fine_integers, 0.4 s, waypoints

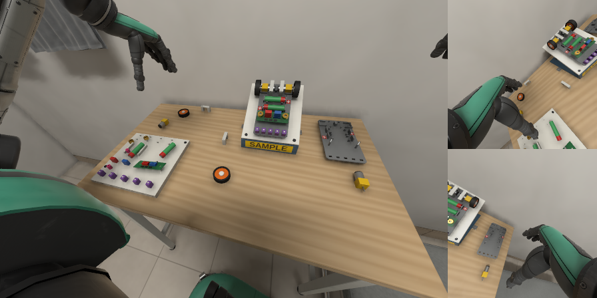R 553 -154 1140, -1 1 -100, 100 0 -1, 96, tips 15 -12 123, 21 106 124, 4 106 125, -13 107 122, -28 104 102. L 449 392 1104, -1 1 -100, -100 0 1, 96, tips 15 12 123, 21 -106 124, 4 -106 125, -12 -107 122, -28 -104 102. Base. Head 28 37. Camera 157 35 1250, 59 37 -71, 45 -89 -9
55310,-15449,113969,-22123,-22162,39,9600,1503,-1211,12305,2108,10572,12421,397,10640,12529,-1254,10680,12159,-2817,10445,10217,44886,39161,110359,-22210,22218,112,9600,1509,1205,12307,2108,-10570,12422,401,-10624,12529,-1250,-10690,12154,-2809,-10440,10220,0,0,0,4801,6382

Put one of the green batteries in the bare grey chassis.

54942,-14945,114257,-22171,-22218,49,9600,1492,-1200,12307,2112,10562,12425,393,10631,12533,-1256,10666,12164,-2816,10434,10224,44538,39633,110359,-22216,22220,-5,9600,1508,1205,12307,2108,-10570,12422,401,-10623,12529,-1250,-10689,12155,-2809,-10440,10220,-4683,5423,974,4798,6381
